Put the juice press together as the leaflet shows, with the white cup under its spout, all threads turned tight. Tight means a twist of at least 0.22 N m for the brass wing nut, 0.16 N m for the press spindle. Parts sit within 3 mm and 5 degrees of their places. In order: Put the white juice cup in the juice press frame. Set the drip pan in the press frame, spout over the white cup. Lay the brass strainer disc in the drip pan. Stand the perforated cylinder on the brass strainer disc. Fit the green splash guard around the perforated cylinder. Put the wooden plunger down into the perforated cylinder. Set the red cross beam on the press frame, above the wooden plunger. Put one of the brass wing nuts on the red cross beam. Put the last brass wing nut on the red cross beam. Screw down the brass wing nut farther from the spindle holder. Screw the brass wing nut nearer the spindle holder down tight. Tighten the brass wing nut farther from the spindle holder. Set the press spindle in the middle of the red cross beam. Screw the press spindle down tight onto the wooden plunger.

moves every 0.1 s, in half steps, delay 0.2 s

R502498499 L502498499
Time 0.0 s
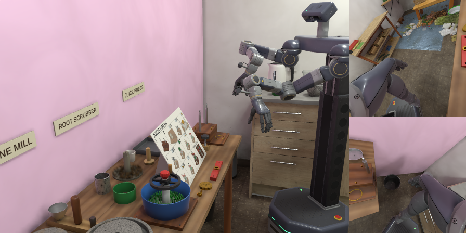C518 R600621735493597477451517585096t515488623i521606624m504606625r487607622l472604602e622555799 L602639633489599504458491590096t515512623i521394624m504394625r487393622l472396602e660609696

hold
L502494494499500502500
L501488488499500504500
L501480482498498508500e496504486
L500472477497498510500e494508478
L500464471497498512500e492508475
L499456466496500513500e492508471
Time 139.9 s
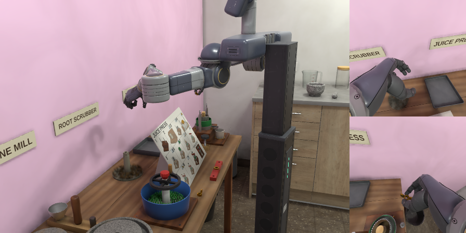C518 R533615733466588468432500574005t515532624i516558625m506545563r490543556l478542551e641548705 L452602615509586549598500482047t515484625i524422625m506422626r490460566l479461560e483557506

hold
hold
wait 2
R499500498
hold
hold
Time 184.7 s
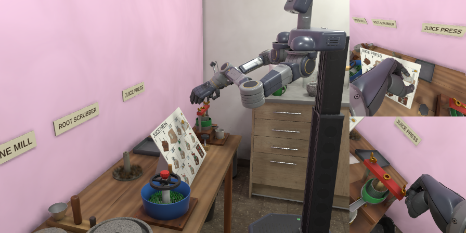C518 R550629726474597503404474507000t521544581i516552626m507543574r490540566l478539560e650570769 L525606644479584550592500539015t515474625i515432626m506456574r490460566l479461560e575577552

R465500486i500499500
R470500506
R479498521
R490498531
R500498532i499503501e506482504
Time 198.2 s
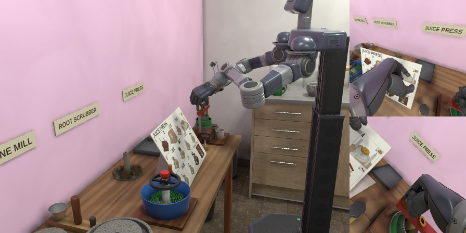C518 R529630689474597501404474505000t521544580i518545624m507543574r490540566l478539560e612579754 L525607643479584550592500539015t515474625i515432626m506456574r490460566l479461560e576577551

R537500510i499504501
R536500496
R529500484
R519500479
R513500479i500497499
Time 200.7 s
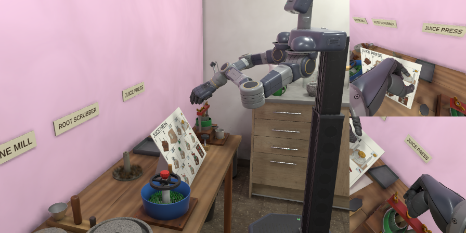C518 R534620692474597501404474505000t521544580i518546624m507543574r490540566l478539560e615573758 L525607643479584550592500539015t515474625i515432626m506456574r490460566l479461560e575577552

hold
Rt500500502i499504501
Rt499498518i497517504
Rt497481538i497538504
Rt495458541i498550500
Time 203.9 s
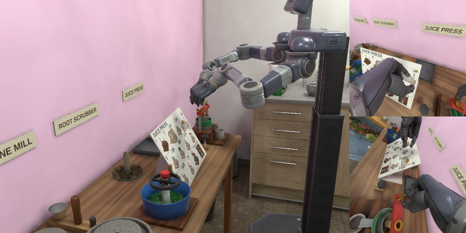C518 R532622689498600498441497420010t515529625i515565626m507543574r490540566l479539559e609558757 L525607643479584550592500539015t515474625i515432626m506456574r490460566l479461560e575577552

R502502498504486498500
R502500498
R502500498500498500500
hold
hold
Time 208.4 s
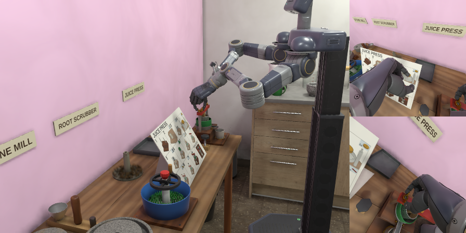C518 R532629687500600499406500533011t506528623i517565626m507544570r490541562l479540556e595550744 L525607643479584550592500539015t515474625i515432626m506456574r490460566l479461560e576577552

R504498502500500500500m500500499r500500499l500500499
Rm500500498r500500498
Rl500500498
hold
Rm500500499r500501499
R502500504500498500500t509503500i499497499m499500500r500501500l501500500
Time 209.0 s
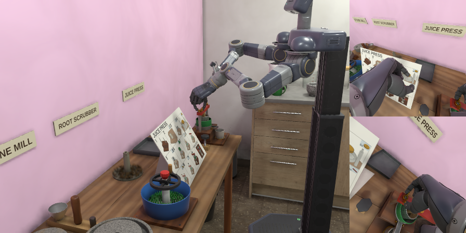C518 R532629687500600499405500532010t506529623i517564626m507544569r490541561l478540555e595550744 L525607643479584550592500539015t515474625i515432626m506456574r490460566l479461560e576577552

R504500506502492500500t509500500i499500499m500500503r500500502l500500502
R504498506502486500500t509498501i498503500m500500502
R504498504502480500500t508497501m500500502
R504482504500484500500t509497501i498503500m500500504r500500502l500500502
R502462502500492500500t509498501m500500502r500500502e508474506
R502452502t509499501i498502500m500500502r500500502e506468502
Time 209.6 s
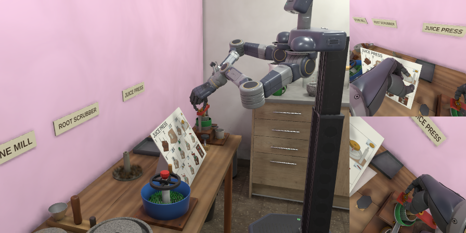C518 R532629688500600500402500520012t510528624i517566626m506544571r490541563l478540557e598549747 L525607643479584550592500539015t515474625i515432626m506456574r490460566l479461560e576577552

R504460502500498500500t506501500i498500500m500500501r500500502l501500501e506474502
R504478498t499501500i499499500
Rt497501500i500499500r500499501
Rl500499501
Rt498500500
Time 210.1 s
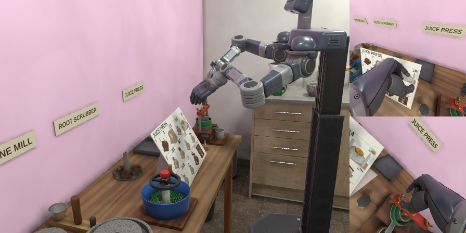C518 R532620688500600500401500517015t518526625i514568626m507544574r490541565l479540559e599544747 L525606643479584550592500539015t515474625i515432626m506456574r490460566l479461560e576576552

R502498500t499503500i500497500
R504494504500494500500t500505499i501495499
R507492510500486500500t500502500i500497500
R509488518500476500500i500499500
R509486522500470502500
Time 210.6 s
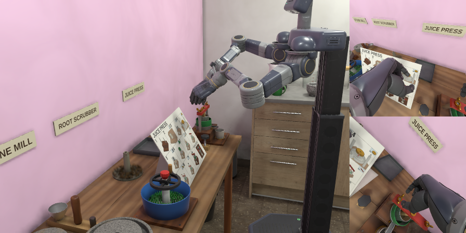C518 R532620689500600500401500514010t515529624i515565625m507544574r490540566l478539560e601543749 L525607643479584550592500539015t515474625i515432626m506456574r490460566l479461560e576576552

R509486524500466502500
R511488523500462500500e537484524
R511490521500462500500
R509492522500462500500
R509496520500462500500
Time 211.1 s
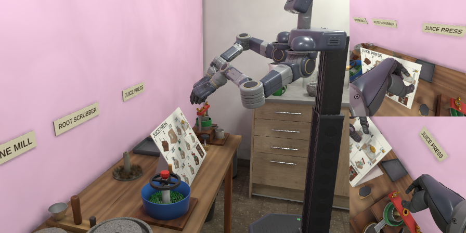C518 R535617695500600500401500483011t515529625i515565626m507544574r490540566l478539560e611540756 L525607643479584550592500539015t515474625i515432626m506456574r490460566l479461560e576577552

R509498520500462500500
R511500517500462500500
R509502518500462500500
R509504518500462500500
R509504516500462500500
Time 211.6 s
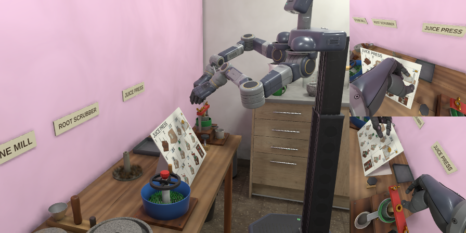C518 R537616700500600500413500450011t515529625i515565626m507544574r490540566l478539560e619547762 L525607643479584550592500539015t515474625i515432626m506456574r490460566l479461560e576577552

R509502516500462500500
R509502516500460500500e502536502
R509504518500460500500
R509504518502462500500
R509504516502462500500
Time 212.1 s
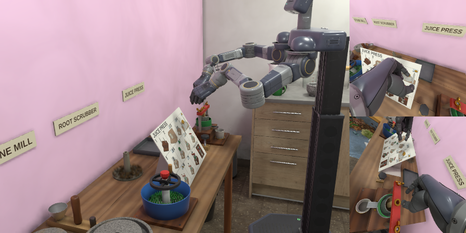C518 R538617705500600499436500423011t515529625i515565626m507544574r490540566l478539560e621558763 L525607643479584550592500539015t515474625i515432626m506456574r490460566l479461560e575577552

R509502516500462500500
R509502516500462500500
R509504516500462500500e477508487
R509504516500462500500e477500487
R509504518502464500500
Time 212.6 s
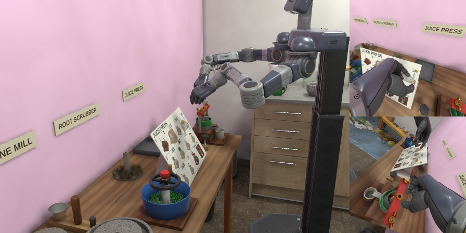C518 R540619710500600500467500406011t515529625i515565626m507544574r490540566l478539560e617564761 L525606643479584550592500539015t515474625i515432626m506456574r490460566l479461560e575577552

R509504518502464502500
R509504518500462500500
R509506520500462500500
R509506522500462500500
R511508523500462500500
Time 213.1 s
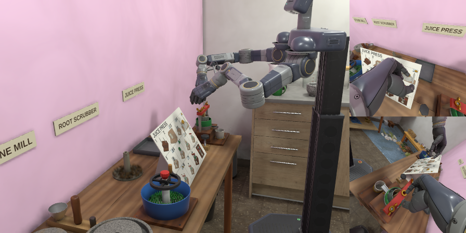C518 R542620715500600500502500400011t515529625i515565626m507544574r490540566l478539560e612565758 L525607643479584550592500539015t515474625i515432626m506456574r490460566l479461560e575577552

R513512525500464500500e477496483
R514516527502466500500
R511516525502470500500
R509524516500480500500
R506532506
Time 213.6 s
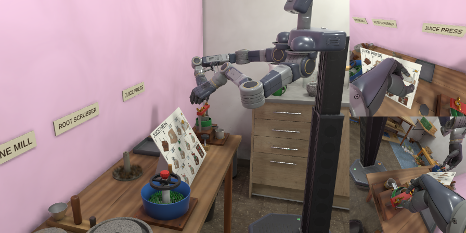C518 R545624722500600500535500406011t515529625i515565626m507544574r490540566l478539560e606565754 L525606643479584550592500539015t515474625i515432626m506456574r490460566l479461560e576577552

R504524502502504500500
R502508500502514500500
R502500498500522500500
R502498498500530500500e521500515
R502498498500534500500
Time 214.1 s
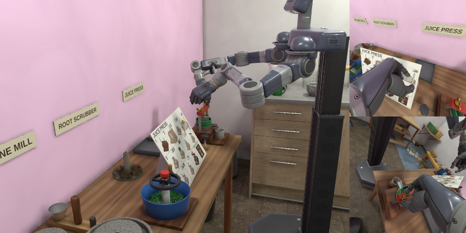C518 R545629723500600500535500406011t515529625i515565626m507544574r490540566l478539560e608569754 L525607643479584550592500539015t515474625i515432626m506456574r490460566l479461560e576577552

R502498500500534500500
R504498498500536500500
R504498498500536502500
R502498498500536502500e533498518
R502498500500536500500t501501499
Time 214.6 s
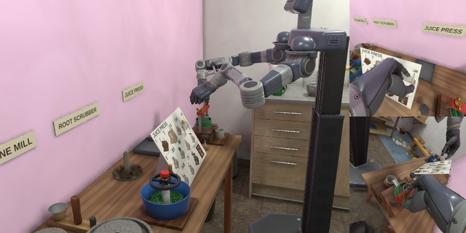C518 R545629723501600500503500400011t514528625i515565626m507544574r490540566l478539560e617570760 L525607643479584550592500539015t515474625i515432626m506456574r490460566l479461560e576576552

R502498500500536500500
R502498498500536500500t502501499
R502498498500536500500
R502498498500536502500e529494512
R502498500500536502500t502502500i499499499
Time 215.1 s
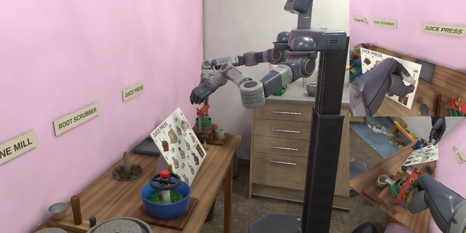C518 R545629723501600500470500405012t514528624i515565626m507544574r490540566l478539560e626570764 L525607643479584550592500539015t515474625i515432626m506456574r490460566l479461560e576577552

R502498500500536500500t503502500
R502498498500536500500
R502498498500536500500t502502500i500497500
R502498500500536500500t502507499i501494499m500500499r500500499l500501499e516482507
R502498500500536502500t503511497i502489497m500500497r500500497l501500497
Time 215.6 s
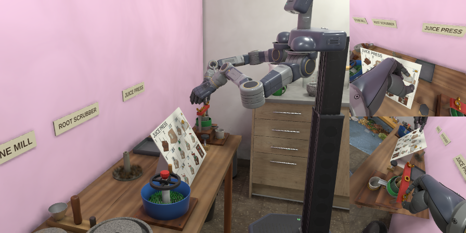C518 R545629723500600500440500420012t513528624i515565625m507544574r490540566l478539560e633568767 L525606643479584550592500539015t515474625i515432626m506456574r490460566l479461560e575577552

R502498500500534502500l501501497
R502498500500530500500t504509498i500491498m500500497r500500497e504474504
R502498500500524500500i500491498m500500497r500500497l501501497
R502498500500518500500t505510498i500490497m500500497
R502498500500510500500t505508499i500492498m500500497r500500497
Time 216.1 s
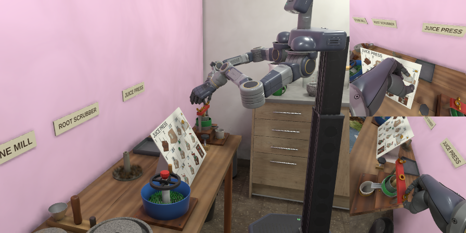C518 R545629723500600500419500441009t511530623i516563625m507544571r490540563l479540556e636561768 L525606643479584550592500539015t515474625i515432626m506456574r490460566l479461560e576576552

Rt506506499i500494498m500500497r500500497l500500498
Rt506505500i500495499m500500497r500501498
Rt506504500i500497499l499501499
R502498502500502500500t505503500i499498499m500500501r499501501l500500501
R502498502500508500500t506502500i499499499m500500503r499501502l500500502
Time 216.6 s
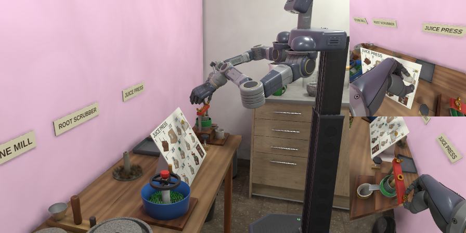C518 R545629723500600500416500446010t510529624i516564625m507544566r491540559l479540553e636561768 L525607643479584550592500539015t515474625i515432626m506456574r490460566l479461560e576576552

R500498502502514500500m500500504r500500503l501499503
R500498502502522500500m500500504r500500503
R500498502500528500500t506503500i499497500l500499502e494468500
R502498502500528502500t506506499i500494499m499500500
R502498502500526502500t506507499m500500497r500501498l500501498
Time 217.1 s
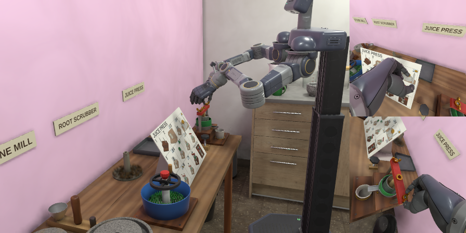C518 R545629723501600500410500456010t509529624i516565625m507544570r490541562l479540556e636556768 L525607643479584550592500539015t515474625i515432626m506456574r490460566l479461560e576577552

R502498502500522500500t507505499i499495498l501501498
R500498502500518500500t508504500i499497499e490484497
R500498504502512500500t508503500
R502498504i498498499m500500501r500499501l500500501
Rt508503500m500500502
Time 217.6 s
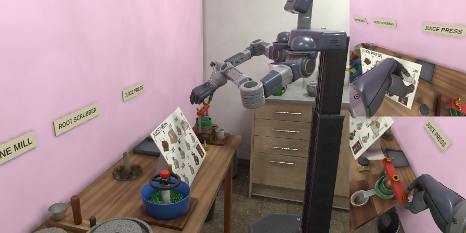C518 R545629723500600499404500473010t507529624i517563625m507544567r490542560l479540555e635551768 L525607643479584550592500539015t515474625i515432626m506456574r490460566l479461560e575577552

Ri498499499
R502498500500500500500t509505500i499497500r500500501
hold
Rr500500499
Ri499497499m500500499
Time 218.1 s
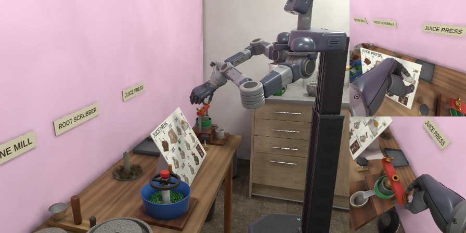C518 R545629723500600500404500472010t507529624i517564625m507544569r490541562l479540556e634551768 L525606643479584550592500539015t515474625i515432626m506456574r490460566l479461560e575577552

R502498498500500500500
hold
hold
hold
hold
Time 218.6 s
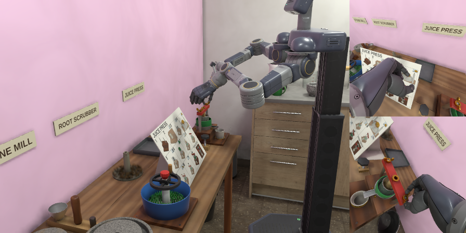C518 R545629723500600499404500471010t507529624i517563625m507544568r490541561l479540556e635552768 L525607643479584550592500539015t515474625i515432626m506456574r490460566l479461560e575577552

R502498502500498500500t508504500
R502498504502494500500t508502500i499500499m500500502r500500502l500499501
R502498504502486500500t508499501i499503500m500499504r500501503l500499503
R502494504500480500500t507498501i498503500r500500504l501499503
R502476502500486500500t507497500i498503500m499499503r500500502
R500458500500492502500t507497500i498503500m499500502r500500502l500500502
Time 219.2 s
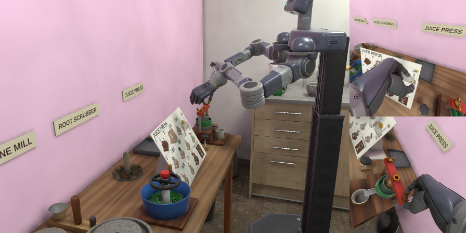C518 R545629723501600500407500463011t509528624i516565625m507543571r490541563l478539558e636554768 L525607643479584550592500539015t515474625i515432626m506456574r490460566l479461560e575577552

R500454500t507499500m500501502r500499501l500500501e504474500
R504464498500500500500t503500500m500501501e498478498
R502480498t499501500i500499500
hold
hold
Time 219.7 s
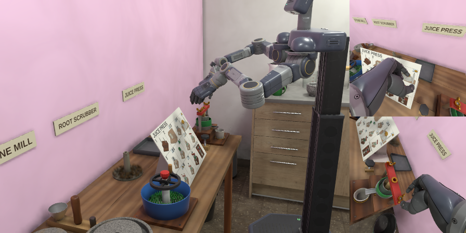C518 R545620723500600500409500458015t517525624i515569625m506543574r490540566l479539560e637550768 L525606643479584550592500539015t515474625i515432626m506456574r490460566l479461560e575577552

R502500498
hold
Lt500504501i500495501m500500505
Lt500515502i501483502m499496522
Lt500528500i504471500m498473543
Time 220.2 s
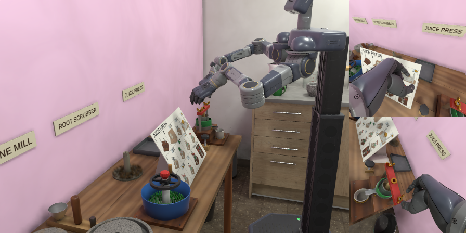C518 R545620723500600500409500458014t515526624i515568625m506543574r490540566l479539560e637550768 L525607643479584550592500539018t515476625i515429626m506457577r490460566l479461560e575577552

Lt500532498i508469498m497447545
Lt500525497i506479497m500447528
Li505490497m502461508
Lm503482500
hold
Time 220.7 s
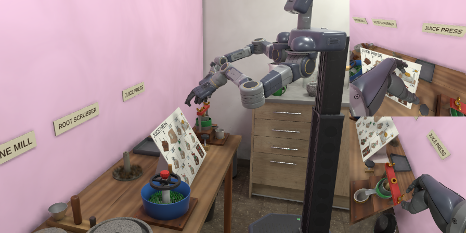C518 R545620723500600500409500458014t515526624i515568625m506543574r490540566l479539560e637550768 L525607643479584550592500539096t515511623i522395625m505401626r490460566l479461560e575577552

hold
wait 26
R502498500500502500500 L504502500t500498501i500498500m500501500
R500492508498508500500 L506520506496500498500t500485502i500506500m500509500
R497486518496516498500 L513540513492504496500t500483502i500510500m500512500
R494482528494524498500 L521558523486506495500i500511500m500511500
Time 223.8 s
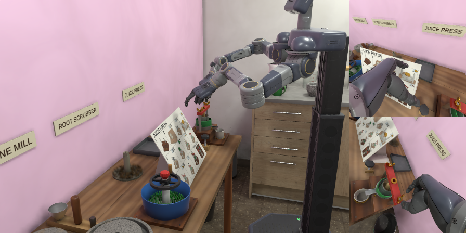C518 R545620724500600499409500459014t515526624i515568625m506543574r490540566l479539560e637550768 L525607643479584550592500539096t515512623i523398625m507394626r490460566l479461560e575577552

R492478535490530499500 L534572528480508493500t500491500i501510500m500511500e480510539
R492476538490534499500e510478499 L548576531475510491500t500501500i500499500m500501500e477508547
R494476536490534499500e508474498 L560572531471512492500t500495500i500502500m500504500r500500499l500500499e477508555
R494476534490536501500e506476498 L566570530469514492500t500498500i500503500m500505500r499500500l500499500e477508563
R494478532488536501500e506480498 L564570530469514490500t500498500i500503500m500505500l500500501e480510571
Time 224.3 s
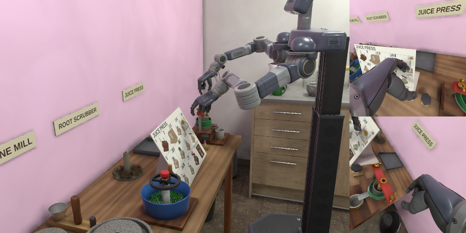C518 R543615732501600492401499484014t515526624i515568625m506543574r490540566l479539560e640545768 L534626650488593535595500532071t515495625i524410626m507409626r490460566l479461560e570581564

R494480528488536501500 L548574533467514490500t500499500i500503500m500504500l500500501e482512579
R495482526490536501500 L522574535469512492500i500499500m500501500e486512581
R495482526490534503500e508502502 L486566533476510495500t500494500i500502500m500503500r501500498l500500498e492510571
R497482524490534503500e510512503 L459554526482508497500t500502500i500499500m500501500r501500500l500500499e495506556
R497484524490536503500 L459536518488506499500t500498500i500502500m500503500r500500499e498502540
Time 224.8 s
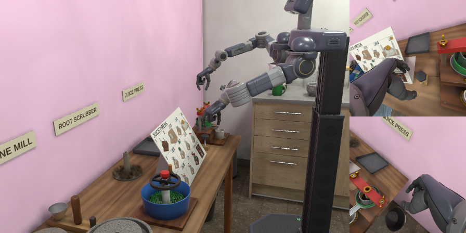C518 R541610741496598482402499518014t515526624i515568625m506543574r490540566l479539560e643541768 L546646658499600508598500520063t515492625i524413626m507414626r489460566l479461560e566584584

R497482522490536505500 L469522512494502498500t500502500i500501500m500499500r500500501l500500501e499500526
R497482520490536505500e508510504 L484510503t500501499
R499484520490536505500e508522506
R499484522490536507500
R497482522492536506500
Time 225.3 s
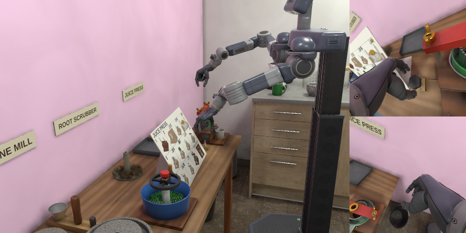C518 R539605747485596475413499549014t515526624i515568625m506543574r490540566l479539560e645542768 L537654662501600500599499517062t515491625i523415626m507415626r490460566l478461560e566584590

R497482522492536506500
R495484520492534508500 L500498498
R497484522492534508500e494496498
R497482524492536508500e492494498
R497480526494536508500e490496499
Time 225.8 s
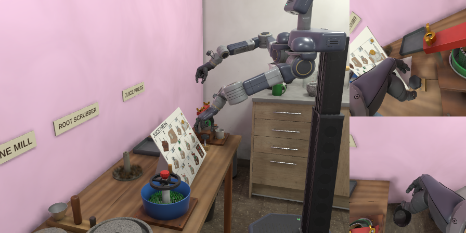C518 R537601754470592475434499575014t515526624i515568625m506543574r490540566l479539560e646541768 L537654662500600500598500517062t515492624i523415626m507415626r490460566l478461560e566584590

R496478528495536510500e488498499
R494476530495536510500
R494474534495536510500
R494474534496532508500e484516501
R494476532496528508500e486524503
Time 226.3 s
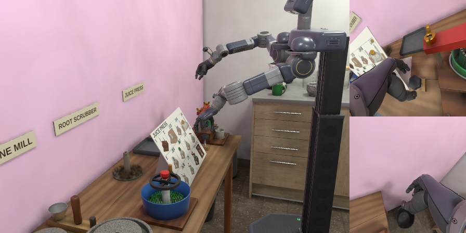C518 R535595763455587482463500593014t515526624i515568625m506543574r490540566l479539560e644540768 L537653662500600500598500517062t515492624i523415626m507415626r490460566l478461560e566584590

R495480526498522508500e486516501
R497486518500516504500
R500490508500508502500
hold
R502498496
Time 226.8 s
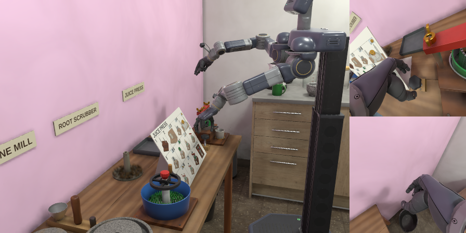C518 R533591771447584491484500599014t515526624i515568625m506543574r490540566l479539560e641543768 L537654662500600500598500517062t515492624i523415626m507415626r490460566l478461560e566584590

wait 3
R502498496
hold
hold
R502498496 L504520498500502500500
L504538498
L502540498
